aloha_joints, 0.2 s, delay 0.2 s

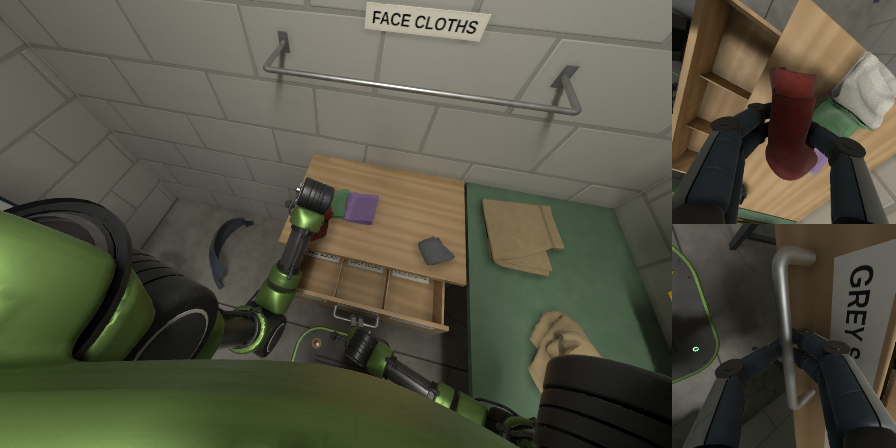R joints -70 -26 101 1 -70 67, 239 -20 696, 65 10 -75, 75 -1 66, 0, tips 0 -2 142, 12 4 146, -12 2 145. L joints -13 0 124 -25 -89 -149, 489 180 955, 3 1 -100, 90 44 3, 10, tips 0 17 145, 12 -11 147, -12 -10 148. Torso joints 648. Base. Head 14 60. Camera 100 16 1637, 48 12 -87, 24 -97 0
[-0.218, 0.005, 2.164, -0.430, -1.559, -2.596, 0.08, 0.000, 0.017, 0.145, 0.012, -0.011, 0.147, -0.012, -0.010, 0.148, -1.229, -0.455, 1.758, 0.009, -1.220, 1.166, 0.00, 0.000, -0.002, 0.142, 0.012, 0.004, 0.146, -0.012, 0.002, 0.145, 0.648, 0.000, 0.000, 0.000, 0.243, 1.046]

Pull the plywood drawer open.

[-0.219, 0.003, 2.167, -0.429, -1.559, -2.597, 0.00, 0.000, -0.002, 0.138, 0.012, 0.004, 0.141, -0.012, 0.006, 0.141, -1.295, -0.468, 1.777, 0.019, -1.234, 1.231, 0.00, 0.000, 0.016, 0.131, 0.012, -0.015, 0.135, -0.012, -0.015, 0.135, 0.649, 0.000, 0.000, 0.000, 0.244, 1.046]
